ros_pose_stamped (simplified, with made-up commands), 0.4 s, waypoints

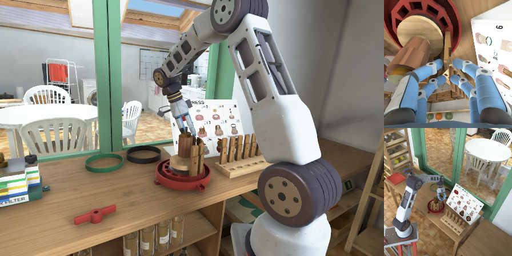R 522 -447 163, -42 -3 -91, 9 -100 0, 17, tips 19 -16 146, 18 17 146, -18 12 146, -18 -11 145. Camera 498 414 437, 2 -96 -28, -100 -4 7
pose: {position: {x: 0.5225, y: -0.4468, z: 0.1627}, orientation: {x: 0.976, y: 0.042, z: -0.214, w: 0.008}}
gripper: {position: 0.0174}
thumb: {thumb_x: 0.0186, thumb_y: -0.0162, thumb_z: 0.1463}
index: {index_x: 0.0184, index_y: 0.0171, index_z: 0.1464}
middle: {middle_x: -0.0184, middle_y: 0.0119, middle_z: 0.1461}
ring: {ring_x: -0.0184, ring_y: -0.0114, ring_z: 0.1448}

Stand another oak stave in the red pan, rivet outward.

pose: {position: {x: 0.4704, y: -0.4720, z: 0.1948}, orientation: {x: 0.972, y: 0.082, z: -0.218, w: 0.019}}
gripper: {position: 0.0183}
thumb: {thumb_x: 0.0186, thumb_y: -0.0173, thumb_z: 0.1464}
index: {index_x: 0.0184, index_y: 0.0169, index_z: 0.1463}
middle: {middle_x: -0.0184, middle_y: 0.0164, middle_z: 0.1465}
ring: {ring_x: -0.0184, ring_y: -0.0177, ring_z: 0.1466}
